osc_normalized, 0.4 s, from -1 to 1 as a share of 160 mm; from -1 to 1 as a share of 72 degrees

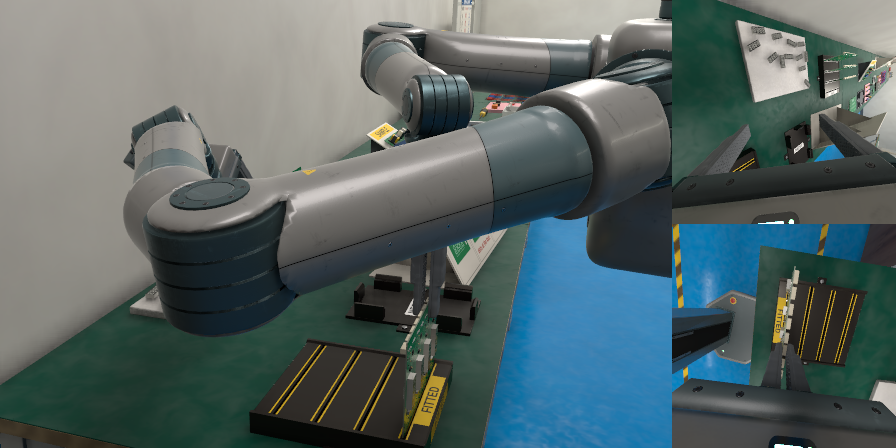R 302 187 141, 0 2 -100, 99 16 0, 8. L 600 172 174, 11 -70 -71, 11 -70 71, 128. Base. Camera 27 980 516, 44 -85 -30, -89 -46 1

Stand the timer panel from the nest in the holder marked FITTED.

[-0.019, 0.016, -0.057, -0.014, -0.005, 0.000, 1.00, 0.000, 0.000, 0.000, 0.000, 0.000, 0.000, -1.00, 0.000, 0.000, 0.000]
